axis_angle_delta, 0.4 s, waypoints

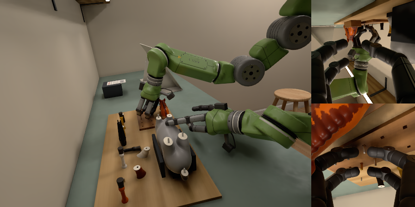R 594 -419 27, 28 -22 -93, 62 78 0, 11, tips 19 -13 131, 18 14 131, -18 14 130, -18 -14 130. L 494 -216 79, 37 -90 -22, 93 37 7, 21, tips 18 4 145, 18 -33 147, -18 -33 146, -18 107 125. Base. Camera 733 260 359, -24 -89 -38, -94 31 -12

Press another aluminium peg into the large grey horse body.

right position: 0.3 0.1 -0.1; rotation: 0.14 0.97 0.18 0.1; gripper: 0.0; thumb: 0.0 0.5 0.0; index: 0.0 -0.8 0.0; middle: 0.0 -0.7 0.0; ring: 0.0 0.8 0.0
left position: -0.2 0.1 -1.3; rotation: -0.27 0.96 0.04 4.3; gripper: 2.2; thumb: 0.0 0.0 0.0; index: 0.0 0.0 0.0; middle: 0.0 0.0 0.0; ring: 0.0 0.0 0.0
base: 0.0 0.0 0.0
